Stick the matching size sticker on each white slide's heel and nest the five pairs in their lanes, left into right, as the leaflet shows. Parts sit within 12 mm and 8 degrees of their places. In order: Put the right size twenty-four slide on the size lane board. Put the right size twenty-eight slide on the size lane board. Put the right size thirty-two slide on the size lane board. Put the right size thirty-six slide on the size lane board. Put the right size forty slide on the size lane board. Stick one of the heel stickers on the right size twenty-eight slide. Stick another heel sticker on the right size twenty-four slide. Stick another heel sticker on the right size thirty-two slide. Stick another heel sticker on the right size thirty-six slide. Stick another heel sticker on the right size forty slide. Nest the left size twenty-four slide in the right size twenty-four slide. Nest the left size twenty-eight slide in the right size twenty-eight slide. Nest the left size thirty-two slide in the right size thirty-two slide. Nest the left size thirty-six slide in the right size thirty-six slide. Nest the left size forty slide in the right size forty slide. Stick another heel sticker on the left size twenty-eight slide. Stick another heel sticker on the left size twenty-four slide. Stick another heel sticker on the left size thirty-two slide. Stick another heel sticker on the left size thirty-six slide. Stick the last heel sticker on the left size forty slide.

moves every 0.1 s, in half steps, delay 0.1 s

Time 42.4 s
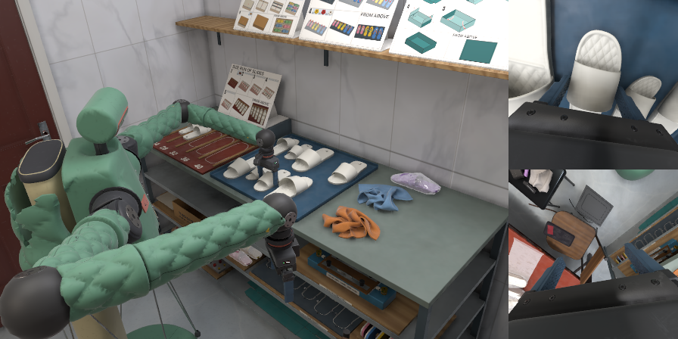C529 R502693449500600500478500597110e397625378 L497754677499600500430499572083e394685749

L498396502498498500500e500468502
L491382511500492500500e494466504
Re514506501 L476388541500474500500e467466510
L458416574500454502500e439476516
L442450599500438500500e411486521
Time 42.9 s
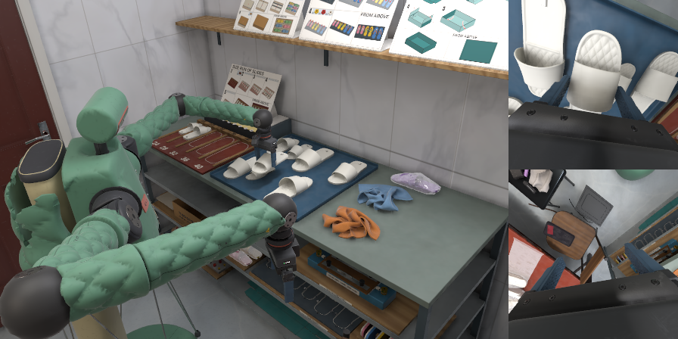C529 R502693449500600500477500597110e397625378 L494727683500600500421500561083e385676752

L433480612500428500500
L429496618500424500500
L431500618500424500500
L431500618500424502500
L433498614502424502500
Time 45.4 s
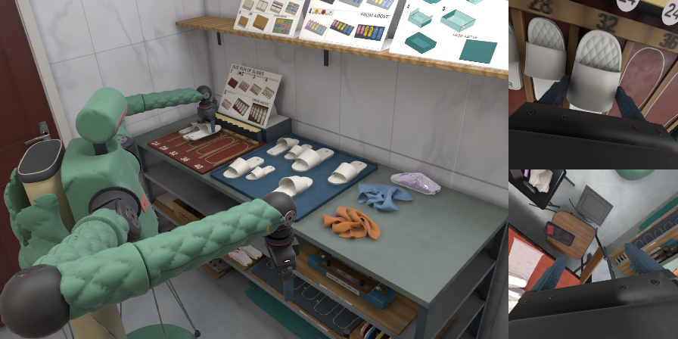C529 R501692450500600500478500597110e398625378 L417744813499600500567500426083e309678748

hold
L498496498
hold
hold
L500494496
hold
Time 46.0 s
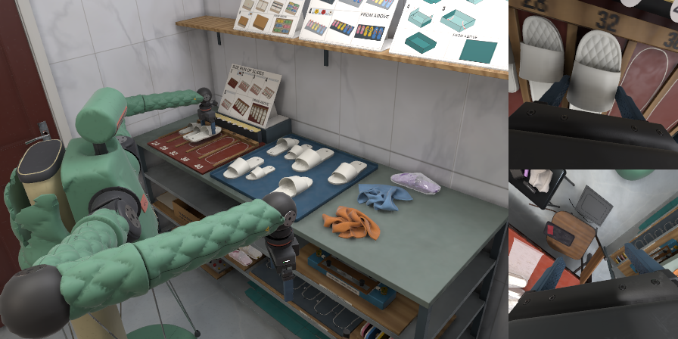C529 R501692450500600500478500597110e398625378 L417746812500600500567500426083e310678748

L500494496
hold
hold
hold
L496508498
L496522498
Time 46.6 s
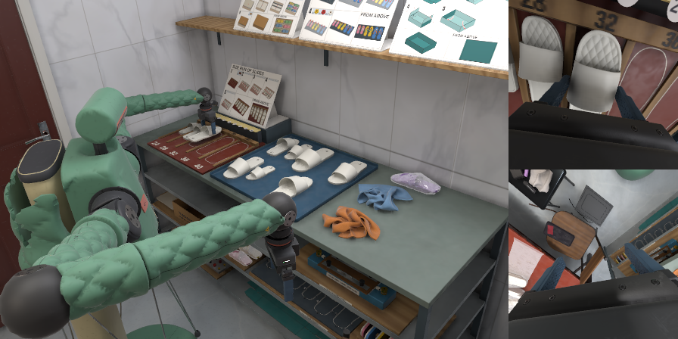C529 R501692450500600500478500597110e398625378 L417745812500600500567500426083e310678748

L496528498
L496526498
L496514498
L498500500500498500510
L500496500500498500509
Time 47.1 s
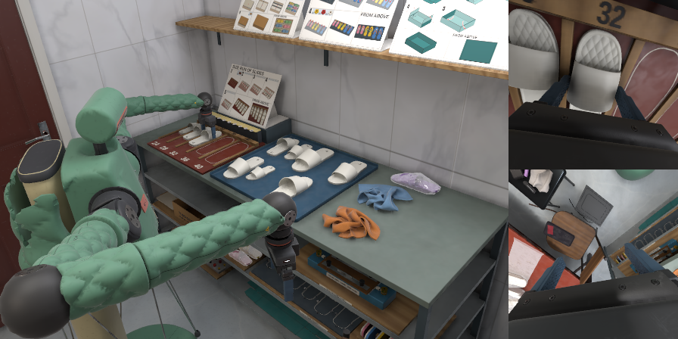C529 R501692450500600500478500597110e398625378 L417752812500600500567500426083e310678748

L500496498
hold
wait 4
L498494498
hold
hold
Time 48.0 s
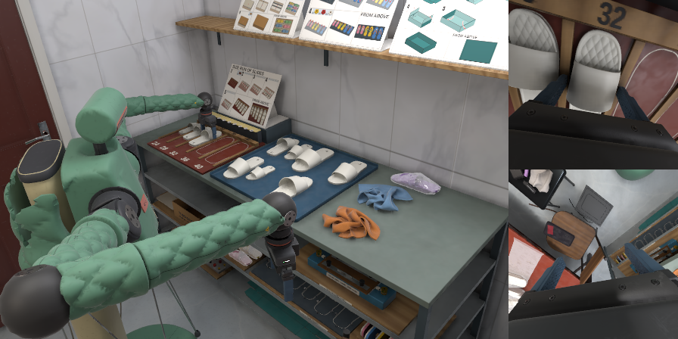C529 R501692450500600500478500597110e398625378 L417752812499600499568500426092e310678748

L498496498
hold
L498492498
L498466498
L498434498
L500400494500504500500e496502502
L505382484500512500515e500504500
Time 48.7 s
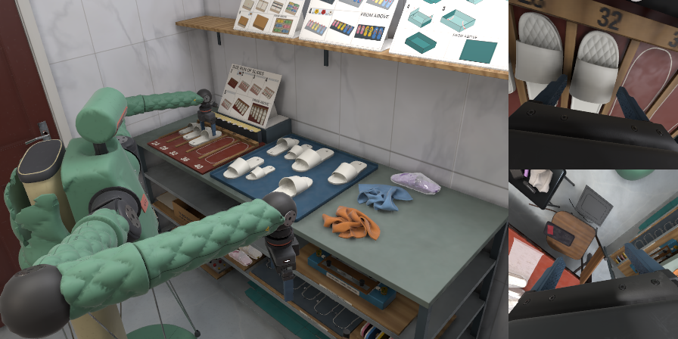C529 R501692450500600500478500597110e398625378 L417743812500600500567500426092e309678747

L516396459500534500500e502502500
L528422434500558500500e506500502
L535456420500570500500e508500502
L535482416500572500500e508500502
L535494414498576500500
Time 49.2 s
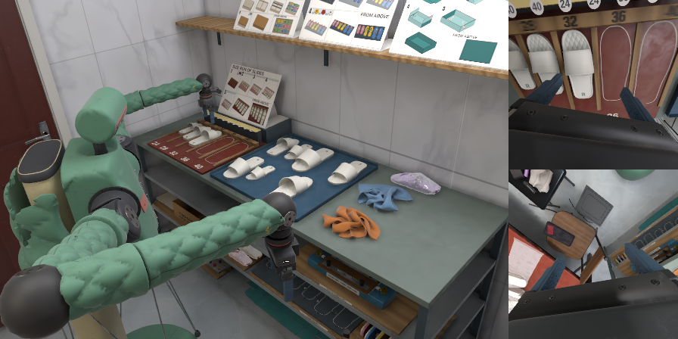C529 R501693450500600500478500597110e398625378 L423722797500600500528500404107e308678747

L533498416498574500500
L535498412500576500500
L535496416500574500500
L535496414498574500500
L535496414498572500500
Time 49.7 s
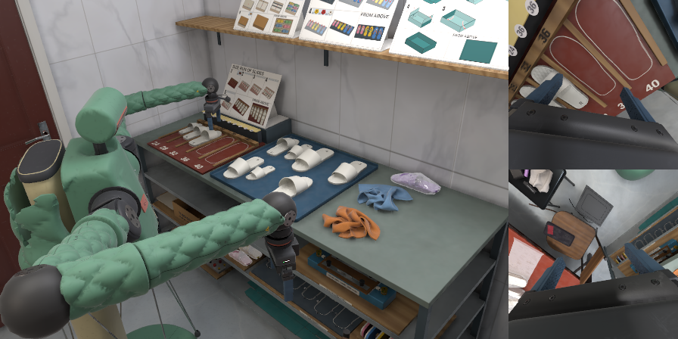C529 R501692450500600500478500597110e398625378 L433722777500600501464500407107e310677748

L535496414498574500500e531504512
L535496416500574500500e533504512
L535496416500574500500e537500510
L535496414498574500500e541498512
L533498416498574500500e543500513
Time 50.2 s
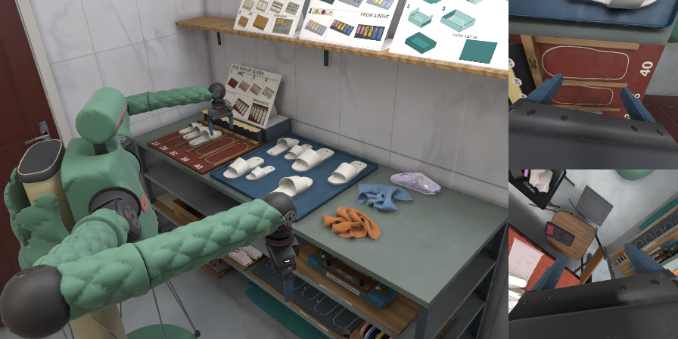C529 R501692450500600500478500597110e398625378 L444722752500600500409500458107e319678751

L535496414498574500500
L535496416500572500500
L533498416500574500500
L533498416498574500500
L535500416498574500500
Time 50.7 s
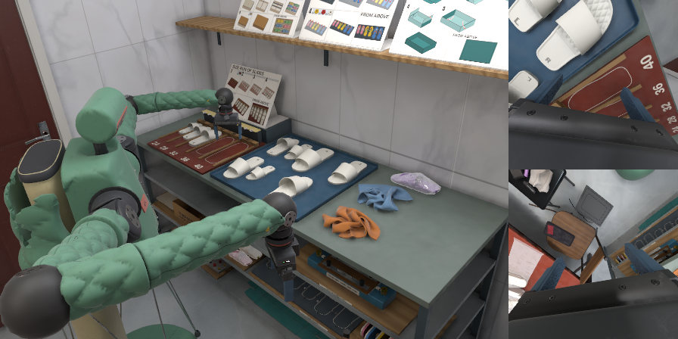C529 R501693450500600500478500597110e398625378 L454722729499600500404499527107e332677753

L533514418498572500500
L528532428500564498500
L519546451500542498500
L507546478498518500500
L500530494
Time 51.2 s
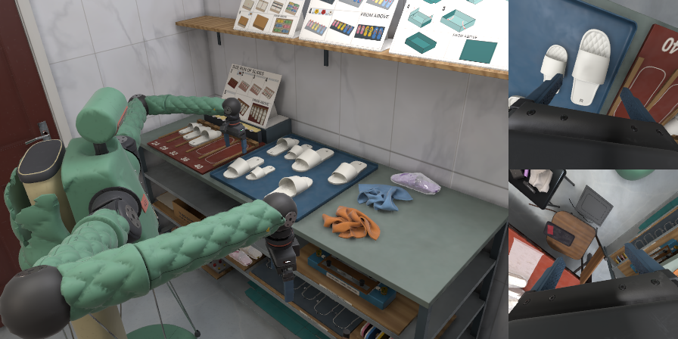C529 R502693450500600500477500597110e398625378 L461729712500600500430500572107e342678755

L498508500
hold
hold
L498498498
hold
L498500500
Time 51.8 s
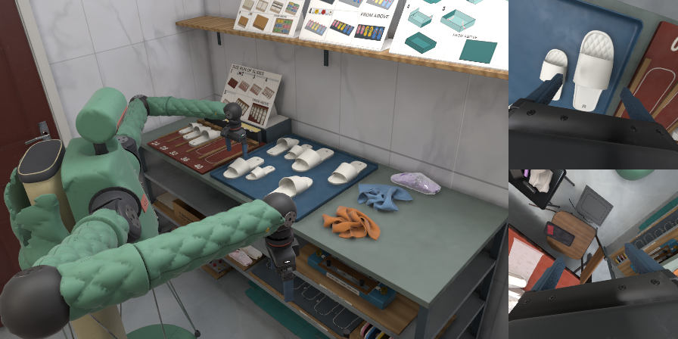C529 R501693450500600500478500597110e398625378 L462733711500600499432500574107e343679755

hold
hold
hold
L496528502
L496558502502502500500
L498568502
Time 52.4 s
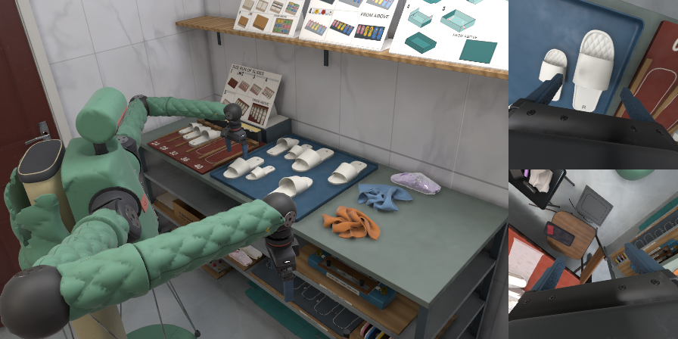C529 R501693450500600500478500597110e398625378 L461738712499600500432500574107e343680755

L498562502e512504503
L498554502e510502503
L498542500e510504501
L498524500
hold
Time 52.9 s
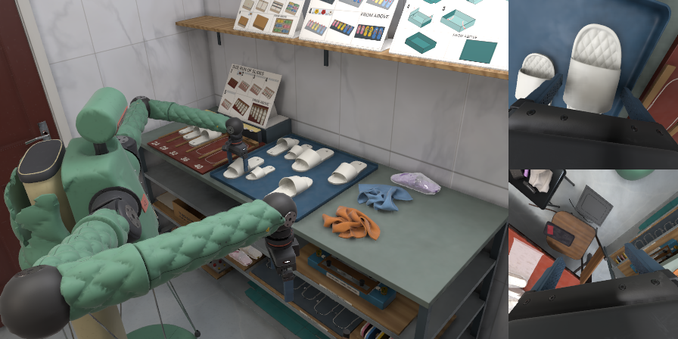C529 R501693450500600500478500597110e398625378 L461754712499600500433500574107e344681755

hold
L498496498500500500460
L498498498500500500460
L498498500500500500460
L498498500500500500490
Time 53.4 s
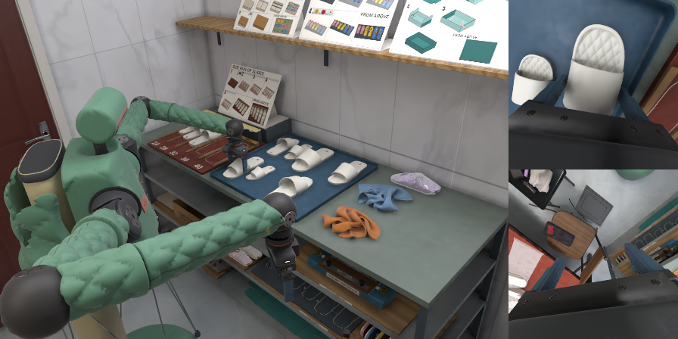C529 R501693450500600500478500597110e398625378 L461754712499600500433499574092e344681755

L498498500500500500490
L498498500500500498490
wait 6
L500498500
hold
hold
hold
L498464500
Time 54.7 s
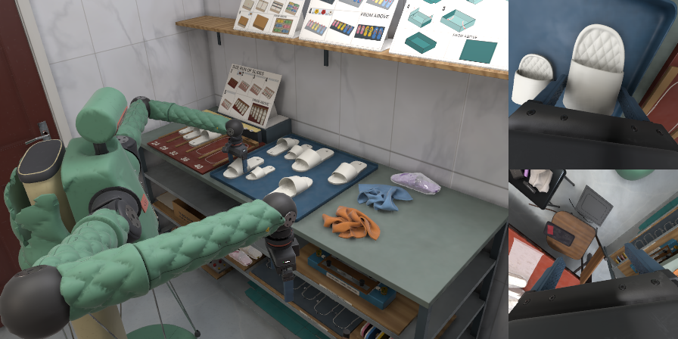C529 R501693450500600500478500597110e398625378 L462754712500600500433500574092e344681755

L498426502
L498392504500496500500
L493378512500486502500
L486396533500460502500
L481426555500436500500
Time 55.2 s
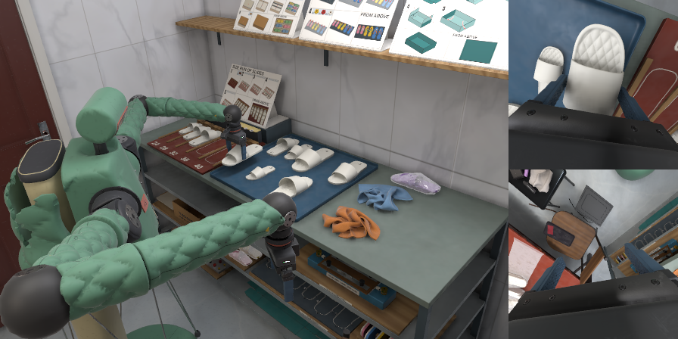C529 R501693450500600500478500597110e398625378 L461733714500600500429500571092e342678755

L478458567500426500500
L474482569500422500500
L476494569500422500500
L476498569500422500500
L476498567502422500500
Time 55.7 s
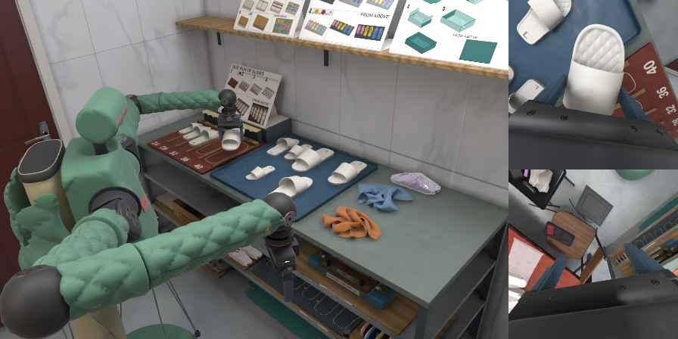C529 R501693450500600500478500597110e398625378 L455723733500600499400500502092e330677753

L476496567502422500500
L476496565502424500500
Re510502501 L474496567502422500500e478506495
L474496567502420500500
L476496569500418500500
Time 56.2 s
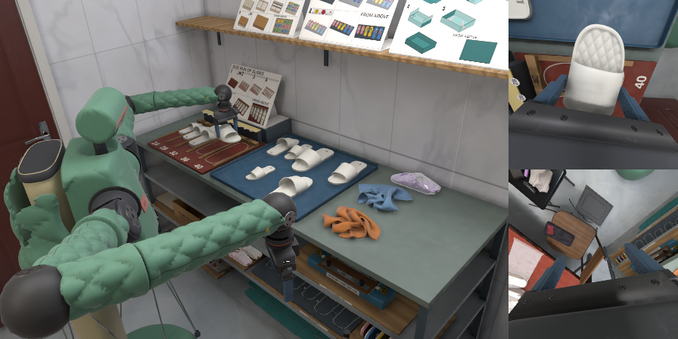C529 R501693450500600500478500597110e398625378 L448723751500600500424500435092e322678751

L474498569500422500500
L476498569502422500500
L476496565502422500500
L476496565502422500500
L476496567502422500500e494504500
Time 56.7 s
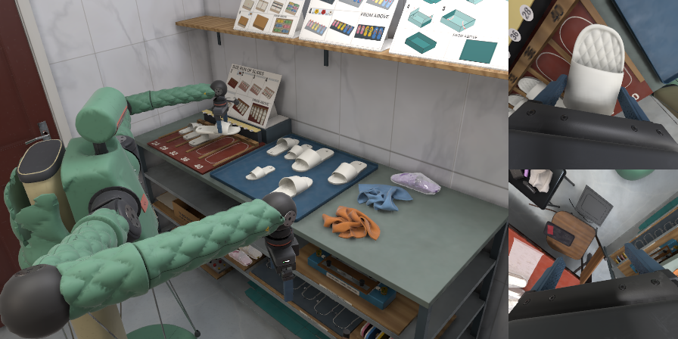C529 R501692450500600500478500597110e398625378 L442723768500600499484499401092e318677750

L476502567502422500500e496504502
L476514563502424500500e498502502
L476530561502428500500e500500502
L481558545500446500500e502502502
L488578529500464500500e504502502
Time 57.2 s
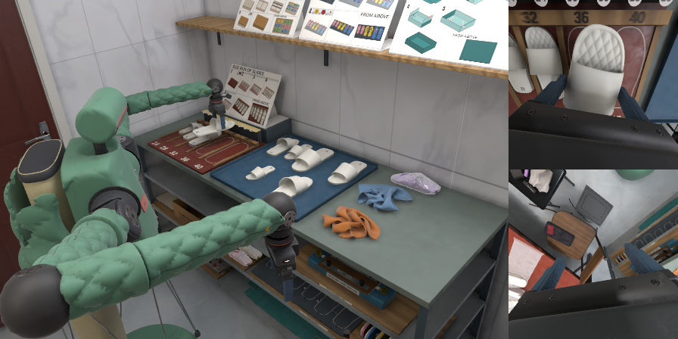C529 R501692450500600500478500597110e398625378 L436727787500600500554500416092e315678749

L493578514502482500500e506502502
L498560500e508502502
L498530496e506502502
hold
L498496498
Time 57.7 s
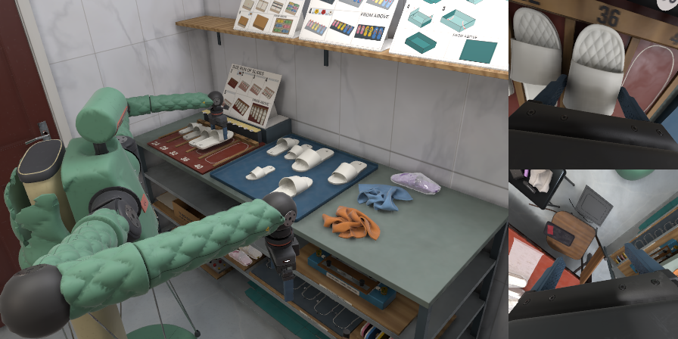C529 R501692450500600500478500597110e398625378 L434745791500600500567500426092e315678749

hold
hold
hold
L498494496
hold
hold
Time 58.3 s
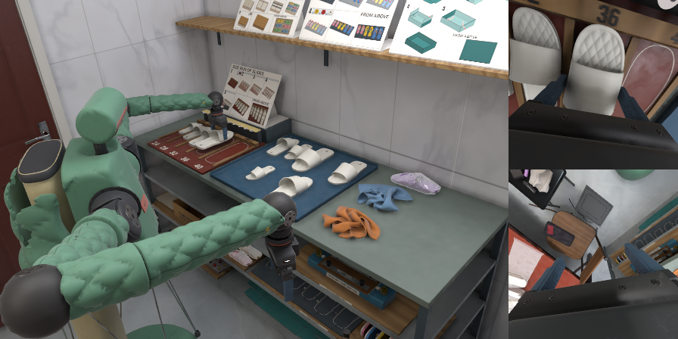C529 R501692450500600500478500597110e398625378 L434745791500600500567500426092e315678749

hold
L500510498
L500524498
L498528498
L498524498
L498512498
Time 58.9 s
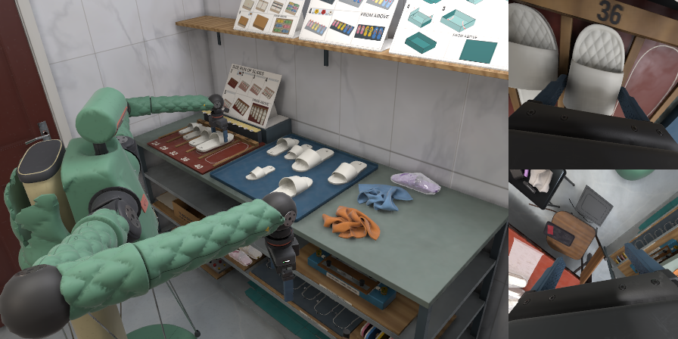C529 R501692450500600500478500597110e398625378 L434750791500600500567500426092e316678750

L498500498500500500510
L498496498500500500509
hold
hold
hold
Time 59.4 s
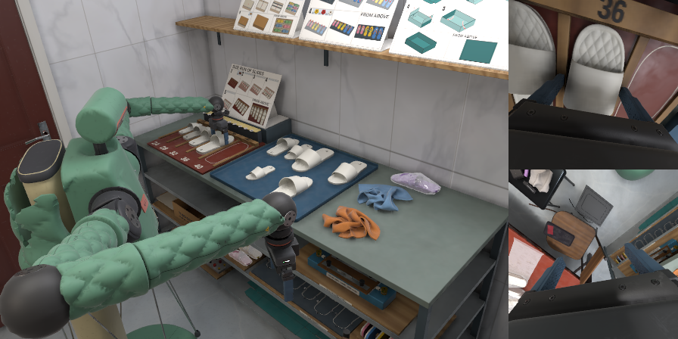C529 R501692450500600500478500597110e398625378 L434752790500600500567500426102e316678750

hold
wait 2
L498464498
L500430498
L504398494500504500500
L513382489500512500509
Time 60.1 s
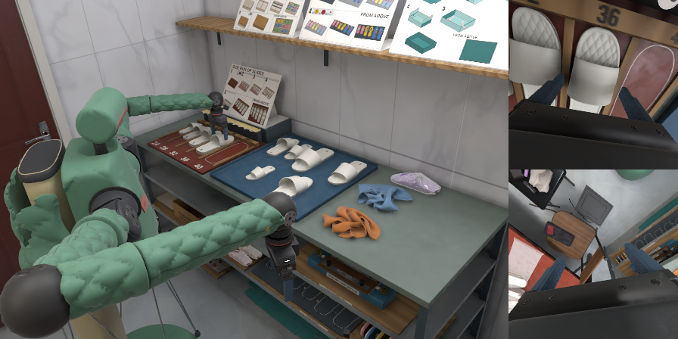C529 R501692450500600500478500597110e398625378 L434742791500600500567500426101e316678750

L540396470500532500500
L569424450500556500500
L586462441500570500500
L590484439500574500500
L590496437500574500500
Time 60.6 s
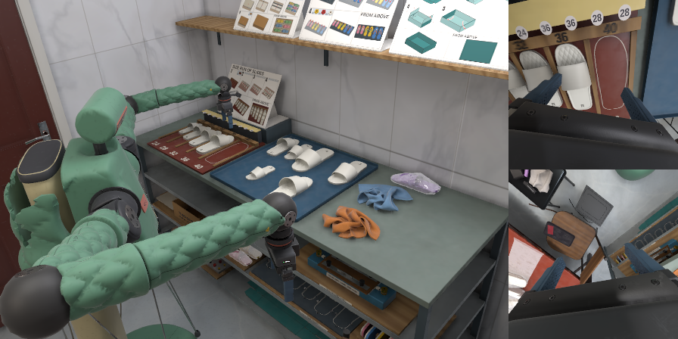C529 R502693450500600500478500597110e398625378 L453723779500600500521500402110e330677753

L588496435500574500500e585500511
Re508498500 L588496435500574500500e590494509
Re512510499 L590496435500576500500
L590494437500574498500
L588496437500572498500
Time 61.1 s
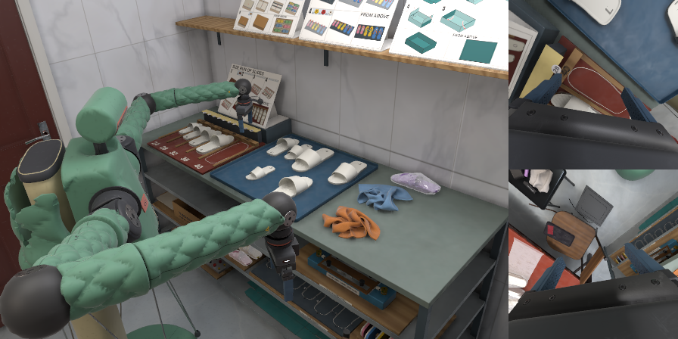C529 R501693450500600500477500597110e398625378 L476723763499600500457500410110e348677755

L588496437500574500500
L588496437500576500500e599498492
L586496439500574500500e595494488
L588496439500572500500e599494484
L590496439500572498500
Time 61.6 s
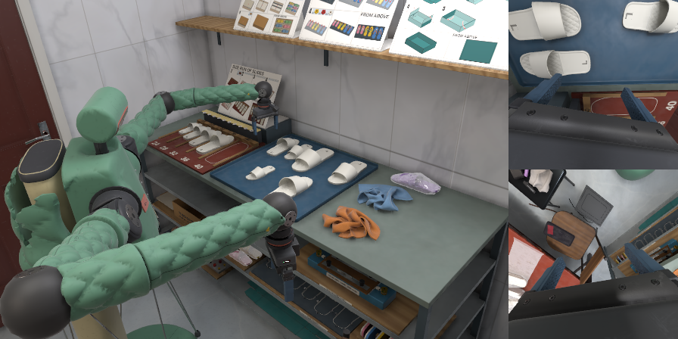C529 R501693450500600500478500597110e398625378 L503723745499600500406499466110e378676753

L590496435498576498500
L588498437500576500500
L590498437500576500500
L588496439500574498500
L588498439500574498500e601496458
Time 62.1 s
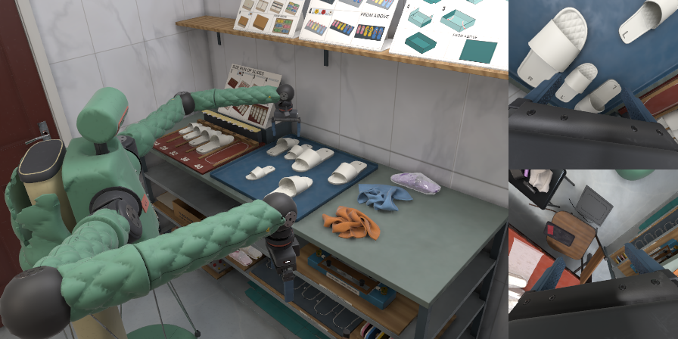C529 R502693450500600500478500597110e398625378 L526723730499600500405499530110e399676748

L584508441500570500500e597496454
L577520445500566500500
L550536465500544498500
L523544485500520498500
L502532498500506498500
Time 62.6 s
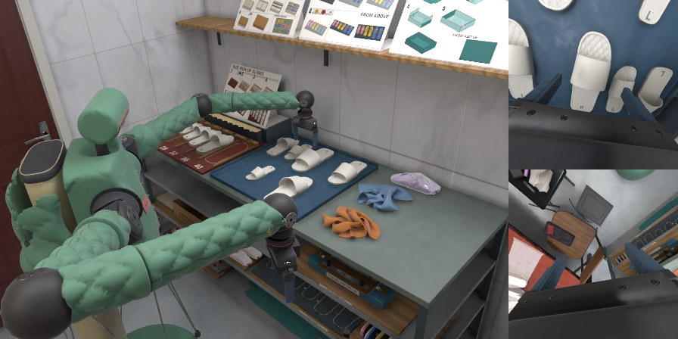C529 R502693449500600500477500597110e397625378 L546730717499600500435500576110e421678737

hold
hold
L498498502500500500500
L500498502
L500504500
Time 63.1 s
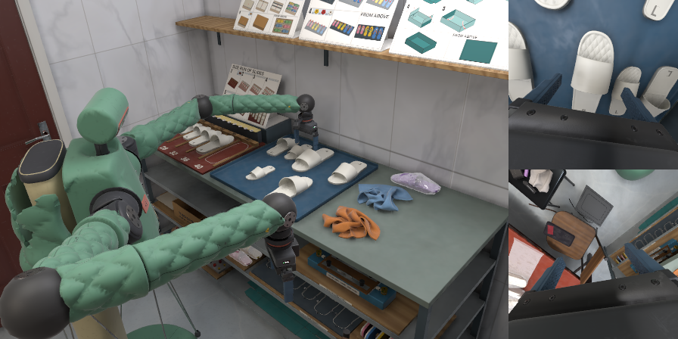C529 R501693449500600500478500597110e397625378 L546732717500600500435500576110e421678737

L498530500
L496558502500498500500
L496572504
L498572502
L498560500
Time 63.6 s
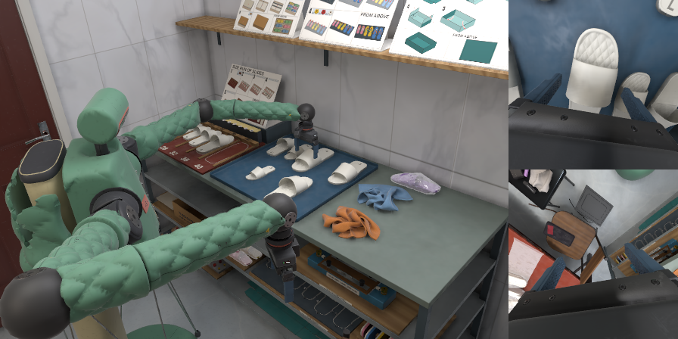C529 R502693449500600500478500597110e397625378 L546747717499600500434500575110e421685737

L498546500
L498524500
hold
hold
L498496502500500500460
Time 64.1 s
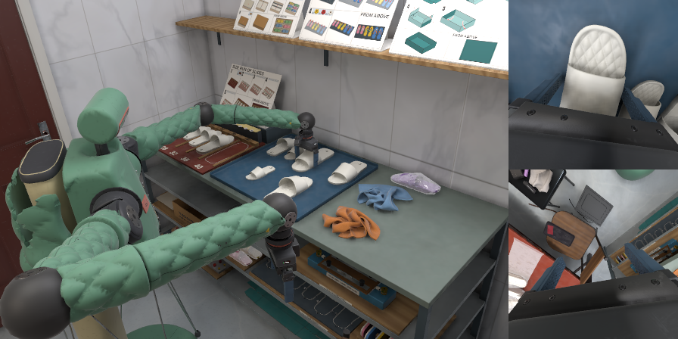C529 R502693449500600500478500597110e397625378 L546754717500600500434500575110e421687737

L498496502500500500460
L498498500500500498460
L498498500500500498460
L498498502500500500490
L498498502500500500490
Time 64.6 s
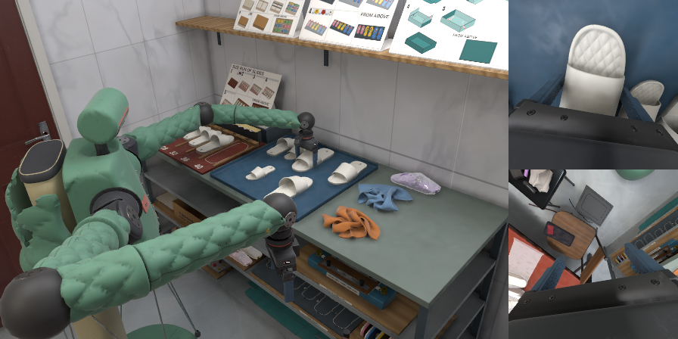C529 R502693449500600500478500597110e397625378 L546754717500600500434500575101e421687737

L498498500498500500490
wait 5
L498498502
L498500504
hold
hold
hold
L496468502
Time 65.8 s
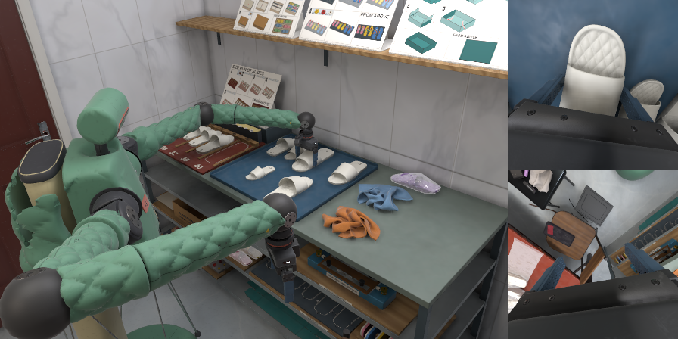C529 R502693449500600500478500597110e397625378 L546754717500600500434500575101e421687737

L496432502
L498394502e508460496
L492378500500496500500e506450498
L464388500502478500500
L432418504502458500500
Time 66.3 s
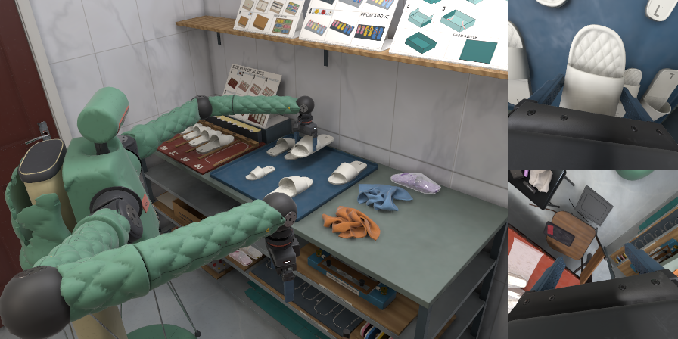C529 R502693449500600500477500597110e397626378 L543729717500600500429500571101e418677739

L413452515500440500500
L406484528498428500500
L414500539498424500500
L423502545498424502500
L429500548498426502500e439498520
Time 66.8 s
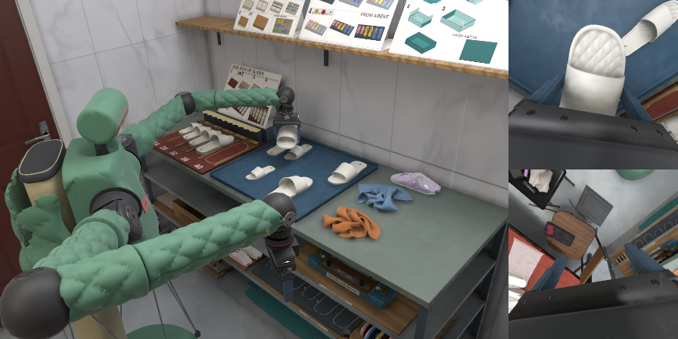C529 R501692450500600500478500597110e397626378 L521723724500600500401500513101e396676748

L427498550500424500500
L425496550500422500500
L425498550500424500500
L425496550500424500500
L429496548500426502500
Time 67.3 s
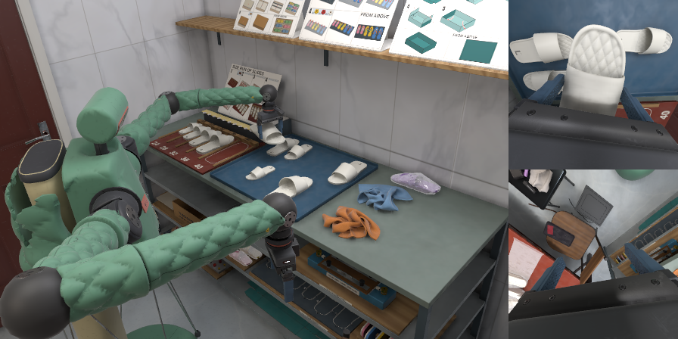C529 R501692450500600500478500597110e397625378 L501723738501600500417500444101e375677753

L427498548500422502500
L429498548502424500500
L429496548502426500500
L427496548500424500500
L429498546500424500500
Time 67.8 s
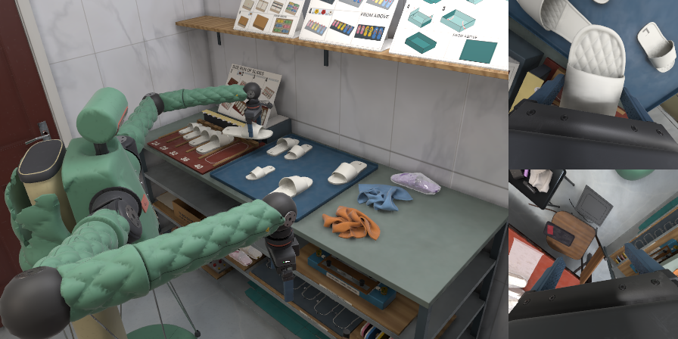C529 R501693450500600500478500597110e398625378 L483723750500600500469500405101e359677755

L427498548500424500500
L427496548500424502500
L429500546500426502500
L431516544500428500500
L437536540500436500500
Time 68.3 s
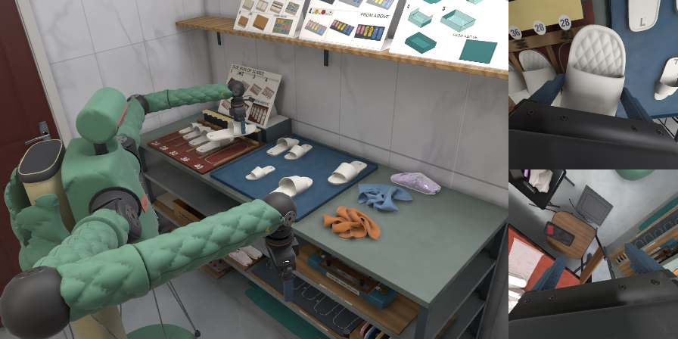C529 R501692450500600500478500597110e398625378 L464724763500600500540500408101e340678754

L452560531500452502500
L473576516502472500500
L488574505502486500500
L494558500
L498530498
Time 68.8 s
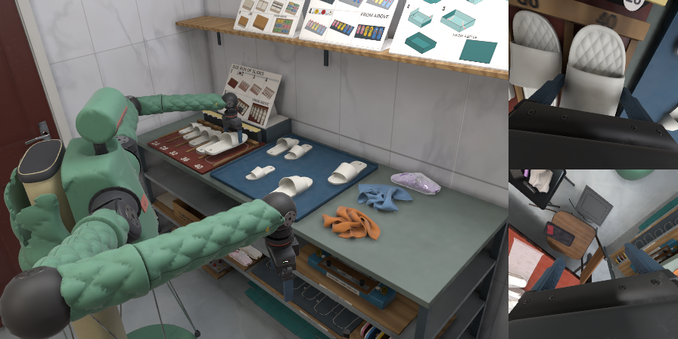C529 R502693450500600500478500597110e398626378 L455744769500600500567500426101e330679753

L498506498
hold
hold
hold
hold
L500494496
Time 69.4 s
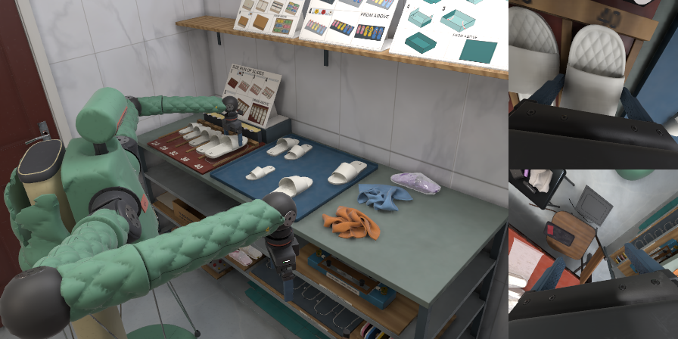C529 R501692450500600500477500597110e398625378 L455745769500600500567500426101e330679753

hold
hold
hold
L498508498
L498522498
L498528496
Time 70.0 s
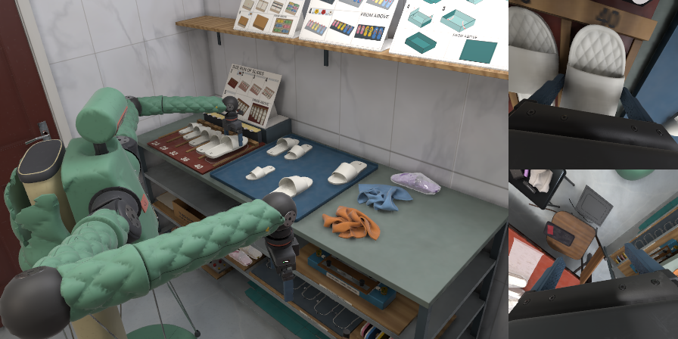C529 R501692450500600500478500597110e398625378 L455747769500600500567500426101e330679753

L498524496
L498512498
L498502498500500500510
L498496498
hold
